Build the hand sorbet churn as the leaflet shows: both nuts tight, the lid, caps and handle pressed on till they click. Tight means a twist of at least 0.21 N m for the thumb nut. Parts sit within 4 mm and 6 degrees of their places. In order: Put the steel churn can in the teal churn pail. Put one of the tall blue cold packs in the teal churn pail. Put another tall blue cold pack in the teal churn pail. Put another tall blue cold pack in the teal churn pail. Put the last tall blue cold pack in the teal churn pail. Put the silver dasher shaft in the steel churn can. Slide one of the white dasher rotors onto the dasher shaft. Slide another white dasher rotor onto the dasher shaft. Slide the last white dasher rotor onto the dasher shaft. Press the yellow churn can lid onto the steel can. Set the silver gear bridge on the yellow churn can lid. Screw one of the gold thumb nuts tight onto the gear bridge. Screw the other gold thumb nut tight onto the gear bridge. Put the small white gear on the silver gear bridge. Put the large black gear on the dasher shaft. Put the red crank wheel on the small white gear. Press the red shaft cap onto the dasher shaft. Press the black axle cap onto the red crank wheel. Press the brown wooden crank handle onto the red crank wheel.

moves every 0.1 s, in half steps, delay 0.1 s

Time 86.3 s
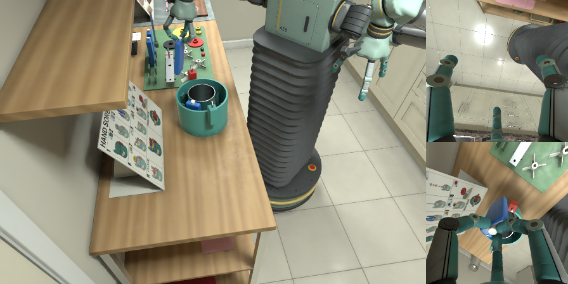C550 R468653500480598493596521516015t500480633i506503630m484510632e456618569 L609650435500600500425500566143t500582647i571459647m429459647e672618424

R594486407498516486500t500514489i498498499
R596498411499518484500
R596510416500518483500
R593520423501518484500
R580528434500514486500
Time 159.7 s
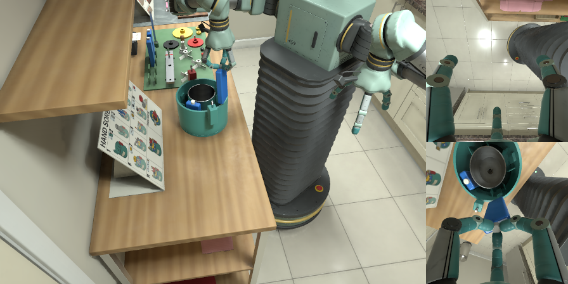C550 R503658466502600499598498518011t500485630i512506630m490507629e469625524 L599652404500600500436500577143t500582647i571459647m429459647e655628380

R490506528
hold
R499498504
hold
hold
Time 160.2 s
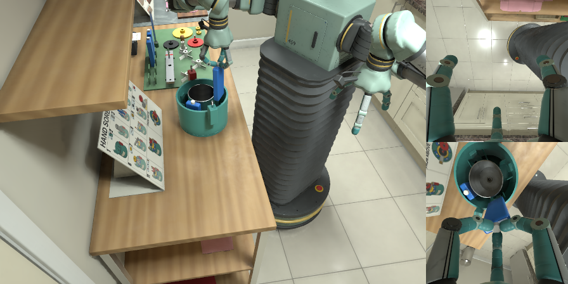C550 R501660469500600500599500516011t500485630i512506630m490507629e468625526 L599653403500600500436500577143t500582647i571459647m429459647e655628380

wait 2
R501500506502500501500
R501502506t500516487i483487484m517487481
R501506506502498501500
R502508504
R500512503
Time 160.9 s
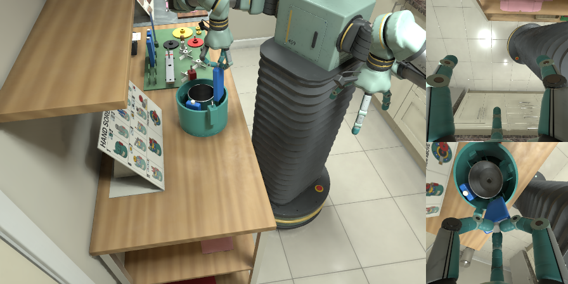C550 R501661470499600501599501516011t500485630i512506630m489507629e468625526 L599653403500600500436500577143t500582647i571459647m429459647e655628380

R500512503
R499512504
R502510504
R502510504
R502510504
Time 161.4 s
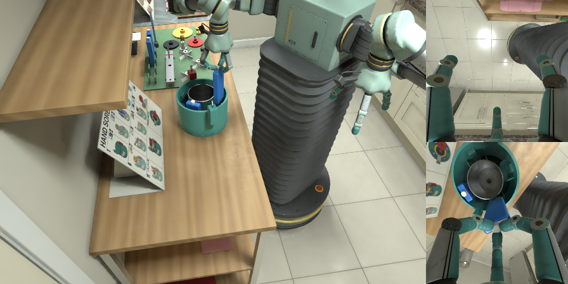C550 R501664470499600501599501516011t500485630i512506630m489507629e468628526 L599653403500600500436500577143t500582647i571459647m429459647e655628380

R500510503
R500510503
R500510503
R500512503
R499512504
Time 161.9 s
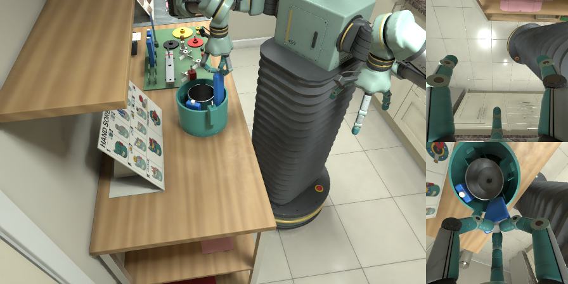C550 R501667469499600501599501517011t500485630i512506630m489507629e468630526 L599653403500600500436500577143t500582647i571459647m429459647e655628380

R499512504
R502510504i484487485
R502510504
R502510504
R500510503
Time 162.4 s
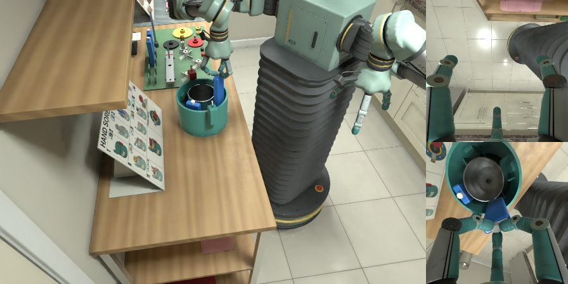C550 R502670470499600501599501517011t500485630i512506630m490507629e467632526 L599653403500600500436500577143t500582647i571459647m429459647e655628380

R500510503
R500510503
R500512503
R500512503
R500510503
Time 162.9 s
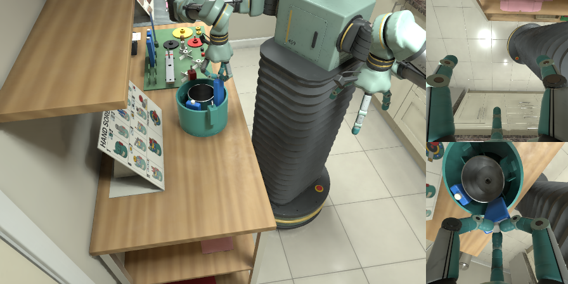C550 R501673470499600501599501517011t500485630i512506630m490507629e467634527 L599653403500600500436500577143t500582647i571459647m429459647e655628380

R500510503
R500510503
R502512504
R501512506
R501510506
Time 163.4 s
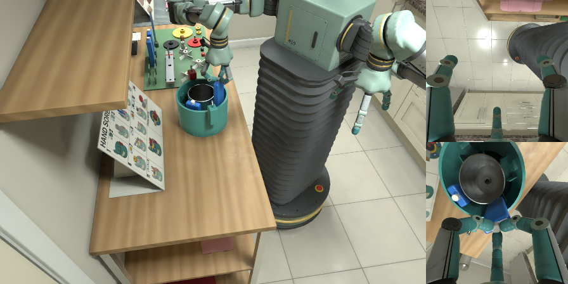C550 R502676470499600501599501516011t500485630i512506630m490507629e467637527 L599653403500600500436500577143t500582647i571459647m429459647e655628380

R500510503
R500510503t500517486i485486485m516486481
R500512503
R500512503
R500510503
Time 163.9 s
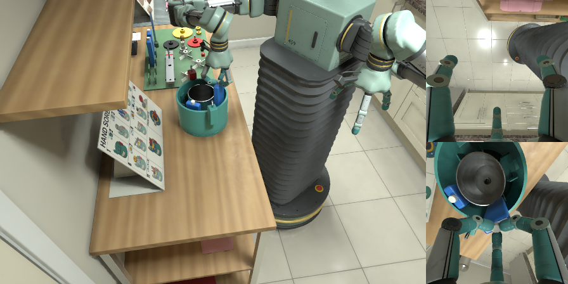C550 R501679470499600501599501517011t500485631i512506630m489506629e467638527 L599653403500600500436500577143t500582647i571459647m429459647e655628380

R500510503
R500510503
R500510503
R500510503
R502510504
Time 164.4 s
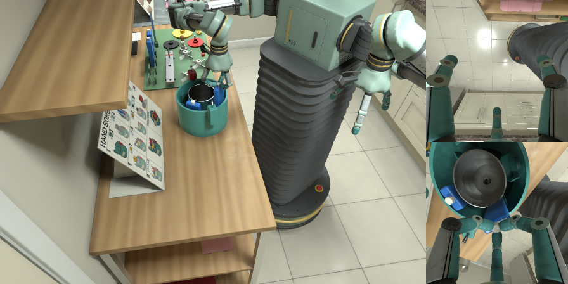C550 R501682469499600501599501517011t500485631i512506630m489506629e467641527 L599653403500600500436500577143t500582647i571459647m429459647e655628380

R501512506
R501512506
R499510504
R500510503
R500510503
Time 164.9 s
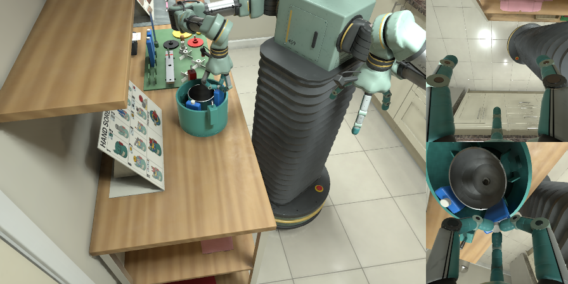C550 R501686470499600501599501517011t500485631i512506630m489506629e467643528 L599653403500600500436500577143t500582647i571459647m429459647e655628380

R500512503
R500512503
R500510503
hold
hold
